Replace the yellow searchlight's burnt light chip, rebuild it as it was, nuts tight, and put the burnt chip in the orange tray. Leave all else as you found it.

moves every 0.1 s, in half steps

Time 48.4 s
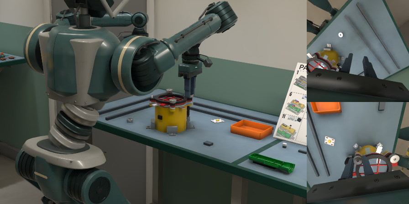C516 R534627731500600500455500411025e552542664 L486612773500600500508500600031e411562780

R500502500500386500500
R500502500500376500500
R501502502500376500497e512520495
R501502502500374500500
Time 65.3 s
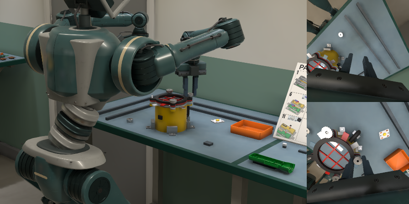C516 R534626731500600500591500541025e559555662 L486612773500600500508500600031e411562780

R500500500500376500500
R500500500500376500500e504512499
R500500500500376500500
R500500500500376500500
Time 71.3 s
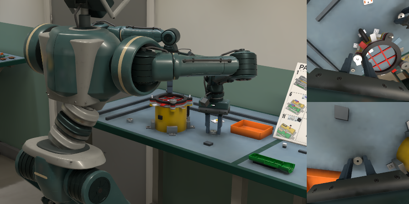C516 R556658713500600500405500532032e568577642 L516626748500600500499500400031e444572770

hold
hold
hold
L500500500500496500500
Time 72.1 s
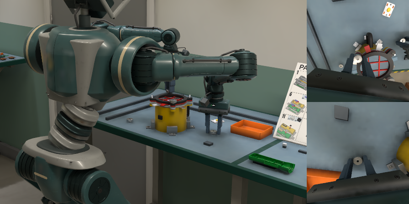C516 R555658713500600500405500532032e568577642 L516626748500600500556500417024e444572770

L502498499502380499500e502496499
L502498499502380499500
L502498499502382499500
L502498499500382500500e502496499
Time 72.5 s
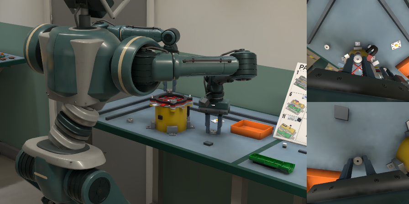C516 R555658713500600500405500532032e568577642 L516626748500600500599500489024e444572770

L502498499499380498500
L502498499500382497500e500492500
L502498499502382499500
L503498500502380499500e497492500
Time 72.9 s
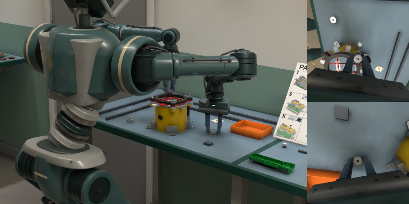C516 R555658713500600500405500532032e568577642 L516626748499600500573501568024e444571770

L504498499500380497500
L504498499500380497500e502492499
L503498500502380496500
L504498502503380497500
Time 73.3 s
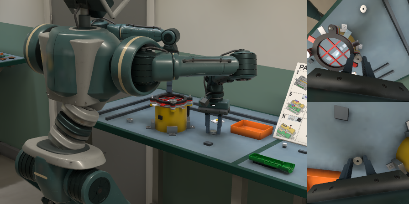C516 R555658713500600500405500532032e568577642 L516626748499600499507501600024e444570769

L504498502503382497500e502492499
L504498502503382497500
L503498500503382497500e502492499
L504500502502380499500
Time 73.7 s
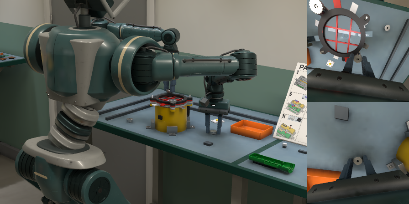C516 R556658713500600500405500532032e568577642 L516626748500600500429500570024e444569769

L504500502502380499500e499488498
L501498502502380499500
L501498502502380499500
L501498502502380499500e497490500
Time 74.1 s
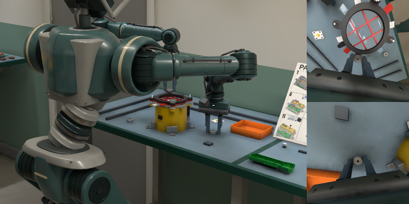C516 R556658713500600500405500532032e568577642 L516625748500600499400500492024e444567769

R500500500 L501500502502380499500
L501500502502384499500
L500500503502420499500
L498500501502466499500e497488500
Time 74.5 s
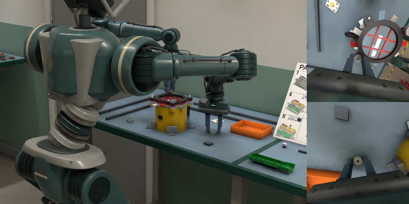C516 R556658713500600500405500532032e568577642 L516625748500600499433499425024e444566769

hold
hold
R500478500 L500500500502550499510
R500454500500504500500 L500500500500600500508
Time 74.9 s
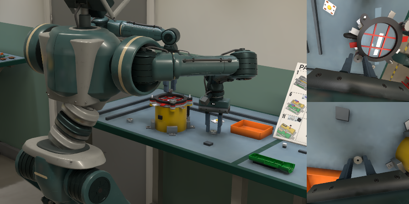C516 R556655713500600500405500532032e568577642 L516625748500600500420500440032e444565769

R498440501500522500500 L500500500500622500500
R498442501500542500500 L500500500501622502500e500506500
R500448500501566502500 L500500500500624500500
R500454500501582502500 L500498500500624500500
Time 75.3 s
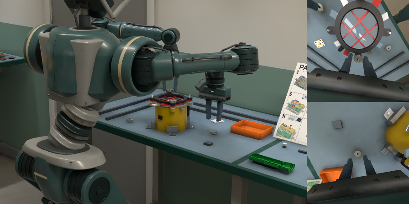C516 R555643713500600501423500564032e568572640 L516625748500600500403500525032e444567769

R500456500500590500500e499476496 L500500500500624500500e498502501
R500458500498592501500e499476498 L500500500501624502500
R500458500498592501500e499480496 L500500500500624503500
R500458500501592502500e497478497 L500500500500624503500
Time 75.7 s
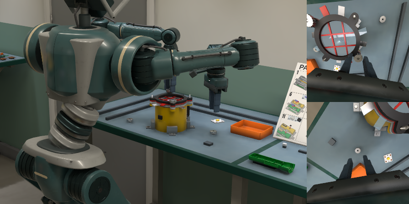C516 R555635713500600500471500596032e568567639 L516625748500600500450500586032e444568769

R500458500500592500500 L500502500498622501500
R500456500500592500500 L500500500500624500500
R500458500500592500500 L500500500500624500500
R499462498500592500500 L500500500500624500500e498504501
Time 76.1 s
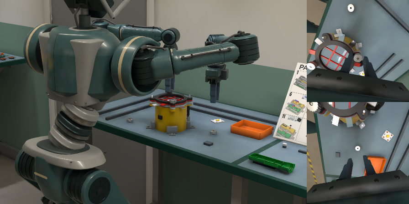C516 R556625713500600500544500590032e567563638 L516625748500600500546500589032e444570770

R498464494500592500500 L500500500498622501500
R495466491501592502500 L500500500500624503500
R496472485501592502500e497480484 L502500499501624502500e500500497
R493476482500592500500 L502500499500624500500
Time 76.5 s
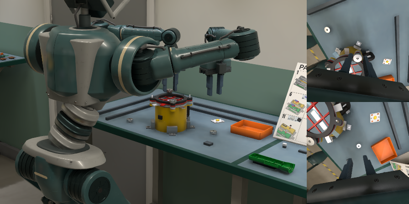C516 R555619710500600500591500542032e567559636 L517625748500600500598500519032e444571769

R492478478500592500500 L500500500500624500500
R491482476500592500500 L498500501498624501500e498504501
R490486472498592501500 L500500500500624500500
R487490469498592501500 L500500500500624500500
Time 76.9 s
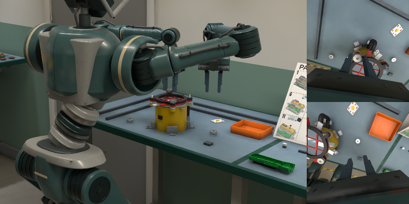C516 R553615705500600500597500478032e566556631 L516625748500600500576500435032e444572770

R486494465500592500500 L500500500500624500500e500500500
R486496462500594500500e496492461 L500500500501608502490
R485496460501592502500e495492463 L500500500500524500500
R482496460501592502500e495494463 L500498500500434500500
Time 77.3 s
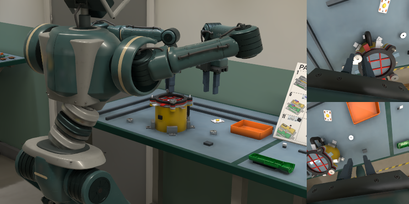C516 R550614698500600500569500427032e566555624 L516625748500600500535500406025e444572770

R484500459498592501500 L500498500500386500500
R485498460498592501500 L502498499500376500500
R488498463498584501500 L502498499500376497500e500496500
R488498471500570500500 L502498499502376499500
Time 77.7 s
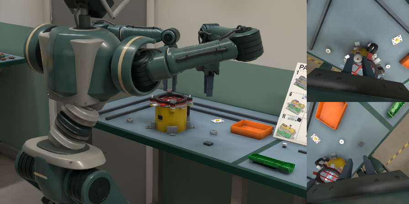C516 R547614689500600500505500400032e565556616 L516625748500600500597500475025e444572770

R493500482500542500500 L502498499502376499500
L502500499499374498500e500494500
L502500499500376497500
L502500499502376499500
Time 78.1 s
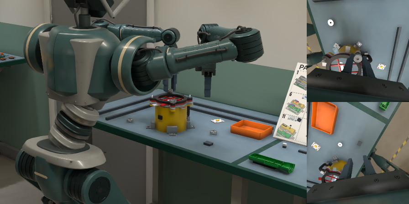C516 R546613688500600500492500400032e565556614 L516625748500600500580500560025e444570770

L502500499502376499500e497494500
L502500499499376498500
L502500499500376497500
L502500499500374497500e500492500
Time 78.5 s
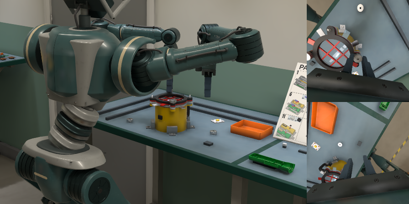C516 R546613688500600500493500400032e565556614 L516625748500600500502500600025e444570769

L503500500500376497500
L503500500499376498500
L503500500499376498500e502494499
L503500500502374499500
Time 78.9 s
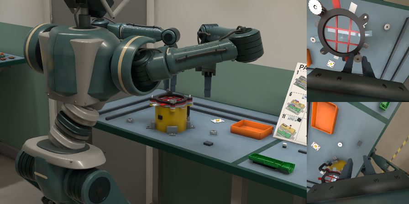C516 R546614688500600500493500400032e565556614 L516625748500600500431500572025e444568769

L501500502502376499500
L501500502502376499500e497490500
L500500500500376497500
L500500500502376499500
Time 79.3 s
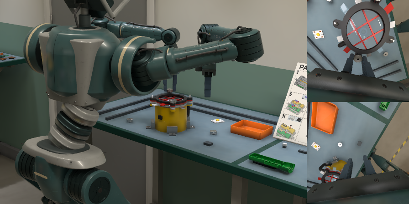C516 R546613688500600500493500400032e565556614 L516625748500600500400500491025e444567769

L500500500502374499500e499490498
L500500500502382499500
L500500500499424498500
hold
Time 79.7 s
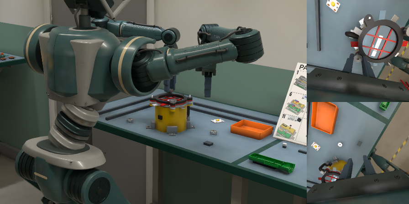C516 R546613688500600500493500400032e565556614 L516625748500600499436500423025e444566769

L500500500500496500500
hold
L500500500500508500507
L500500500500550500500
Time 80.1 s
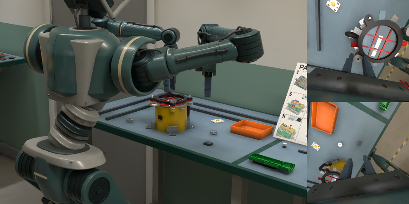C516 R546613688500600500493500400032e565556614 L516625748500600500431500427031e444566769

L500500500500596500500e498502501
L500500500500618500500
L500500500500624500500
L500500500500624500500
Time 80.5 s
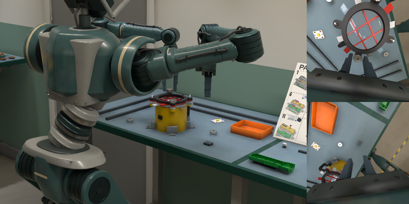C516 R546614688500600500493500400032e565556614 L516625748500600500400500503032e444567769

L501500502501624502500e500504500
L500500500500624503500
L502500499500626503500
L500500500498624501500e500502500
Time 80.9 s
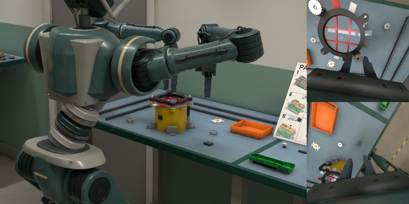C516 R546614688500600500493500400032e565556614 L516625748500600500440500580032e444569769

L500500500500624500500
L500500500500624500500
L500500500498624501500
L500500500498624501500e500502500
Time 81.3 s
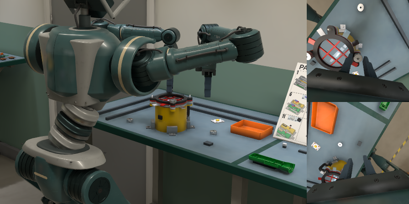C516 R546613688500600500493500400032e565556614 L516625748500600500514500599032e444570769

L500500500500626500500
L500500500501624502500
L500500500501624502500e500504500
L500500500500624500500
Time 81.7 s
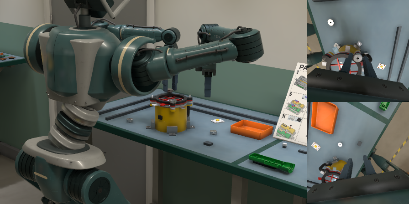C516 R546613688500600500493500400032e565556614 L516625748500600500591500540032e444571769

L500500500500624500500
L500500500498622501500e500502500
L500500500498624501500
L500500500500626500500
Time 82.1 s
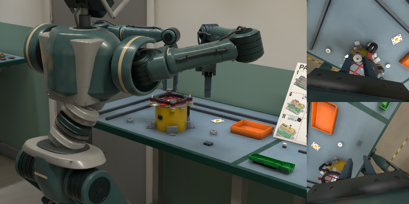C516 R546614688500600500493500400032e565556614 L516625748500600499589500454032e444571770

L500500500500624500500e500500500
L500500500501624502500
L500500500501608502490
L500500500500526500500
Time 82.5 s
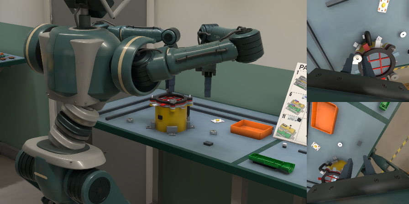C516 R546613688500600500493500400032e565556614 L516625748500600501530501405025e444572770

L500500500499434498500e500494500
L502500499499386498500
L500500500500376500500
L502500499502376499500
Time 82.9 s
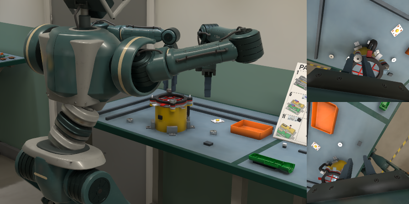C516 R546613688500600500493500400032e565557614 L516625748500600500583500445024e444572770

L502500499502376499500e502494499
L502500499500374497500
L502500499499376498500
L502500499499374498500e500496500
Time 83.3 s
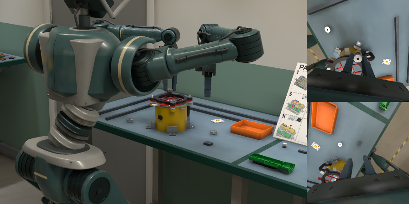C516 R546613688500600500493500400032e565556614 L516625748500600500591500542024e444571770

L502500499502376499500
L502500499502376499500e502494499
L502500499500376497500
L502500499500376497500e502490499
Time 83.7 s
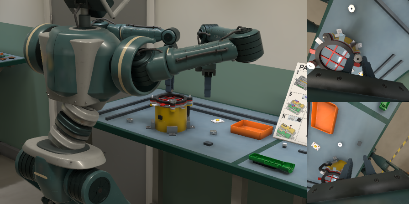C516 R546614688500600500493500400032e565556614 L516625748500600500535500594024e444570769

L502500499500376497500
L502500499499376498500
L503500500499376498500e502494499
L503500500500376500500
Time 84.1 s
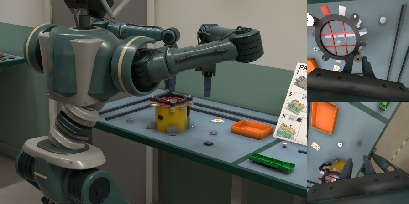C516 R546613688500600500493500400032e565556614 L516625748500600500439500579024e444569769

L503500500502376499500
L501500502502378499500e496492501
L500500500500378497500
L500500500502376499500
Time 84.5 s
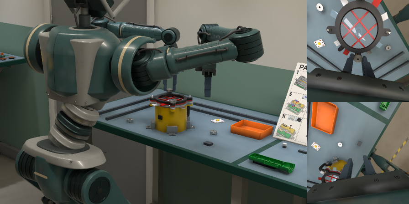C516 R546613688500600500493500400032e565556614 L516625748500600500400500502024e444567769

L500500500502374499500e503492497
L500500500502374499500
L500500500500384497500
L500500500499426498500
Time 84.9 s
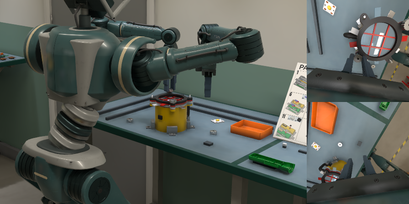C516 R546613688500600500493500400032e565556614 L516625748500600500432500427024e444566769

L500500500500470500500e503492497
hold
hold
L500500500500550500507
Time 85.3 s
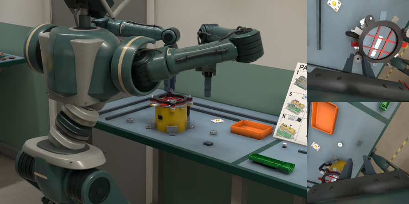C516 R546613688500600500493500400032e565556614 L516625748500600500434500425024e444565769

L500500500500600500500
L500500500500622500500e497506503
L500500500498624501500
L500500500498626501500
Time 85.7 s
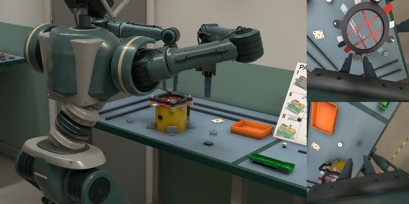C516 R546613688500600500493500400032e565556614 L516625748500600500400500492031e444567769

L500500500498624501500
L501500502500624500500e500502500
L501500502500624500500
L500500500500624500500
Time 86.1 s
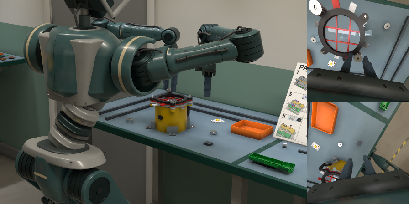C516 R546613688500600500493500400032e565556614 L516625748500600500432500573031e444568769

L500500500501624502500
L500500500501626502500e500504500
L500500500498624501500
L500500500498624501500e500500500
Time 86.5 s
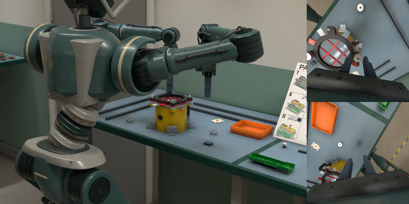C516 R546613688500600500493500400032e565556614 L516625748500600499526500597031e444570770

L500500500500624500500
L500500500500622500500
L500500500501624502500
L500500500501624502500e502500499
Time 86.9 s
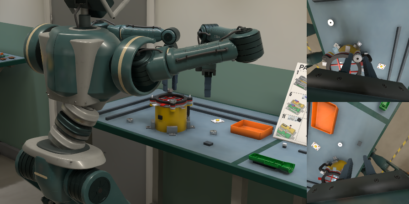C516 R546613688500600500493500400032e565556614 L516625748500600500586500551031e444571770

L502500499500624500500
L500500500498624501500
L500500500498624501500e500500500
L500500500500624500500
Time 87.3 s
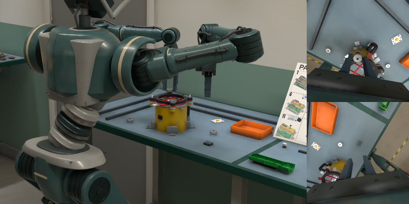C516 R546613688500600500493500400032e565556614 L516625748500600499594500465031e444572770

L500500500500626500500
L500502500501624502500
L500500500501608502490e502498499
L500500500500524500500
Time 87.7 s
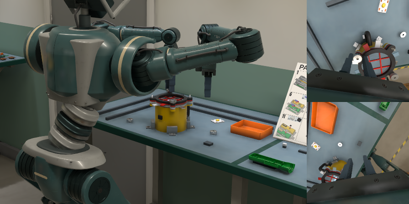C516 R546614688500600500493500400032e565556614 L516625748500600500531500405026e444572770

L500498500499434498500
L500500500499386498500e500494500
L500500500500376500500
L500500500502376499500
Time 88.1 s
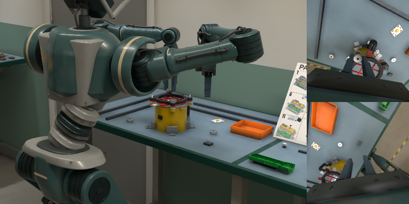C516 R546613688500600500493500400032e565556614 L516625748500600500589500454025e444571770

L502500499502376499500
L502500499502374499500e502496499
L502500499499376498500
L502500499500378497500e500494500
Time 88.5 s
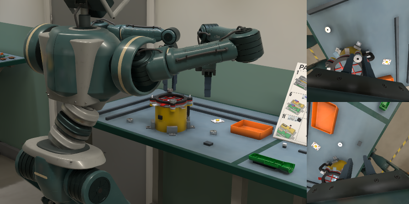C516 R546613688500600500493500400032e565556614 L516625748500600500591500542025e444571770

L502500499500376497500
L502500499500376497500e500494500
L502500499499374498500
L503500500500376500500e503494497
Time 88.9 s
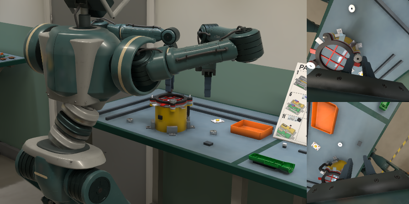C516 R546613688500600500493500400032e565556614 L516625748500600500535500594024e444570770

L503500500500376500500
L503500500500376497500e502490499
L503500500500376497500
L503500500502376499500
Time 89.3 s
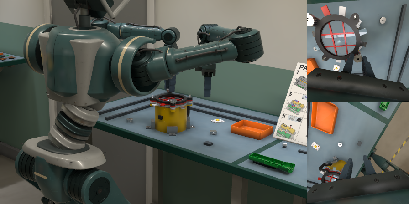C516 R546613688500600500493500400032e565556614 L516625748500600500439500579024e444568769

L503500500502378499500e497492500
L501500502502376499500
L501500502502376499500
L501500502502376499500e497490500
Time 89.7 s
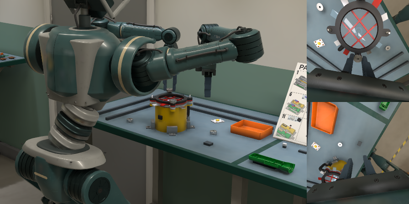C516 R546613688500600500493500400032e565556614 L516625748499600500400499502024e444567769

L501500502502376499500
L501500502502374499500
L501500502502384499500e497490500
L501500502502426499500
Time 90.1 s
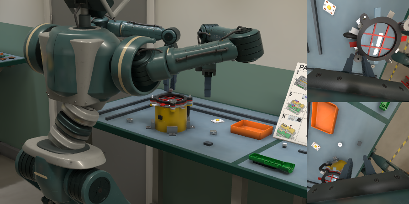C516 R546613688500600500493500400032e565556614 L516625748499600499432499427024e444566769

L501500502502472499500
hold
hold
L500500500502550499510
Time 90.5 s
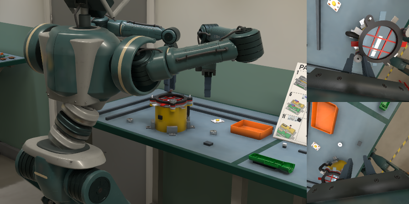C516 R546613688500600500493500400032e565556614 L516625748500600500436499423024e444565769

L500500500500600500507
L500500500500624500500e497508503
L500500500500624500500
L500500500500622500500
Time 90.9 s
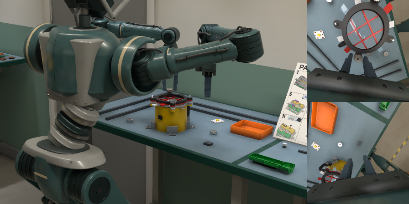C516 R546614688500600500493500400032e565556614 L516625748500600500400500503031e444567769

L500502500500624503500e500506500
L500500500500626503500
L500500500498624501500
L500500500500622500500e498504501
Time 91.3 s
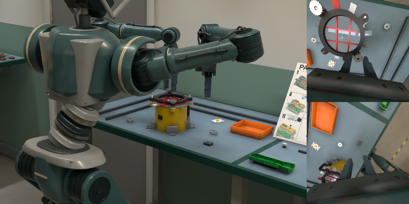C516 R546613688500600500493500400032e565556614 L516625748500600500440500580031e444569769

L500500500500624500500
L500498500500624500500
L500502500500622503500e500506500
L500500500501624502500
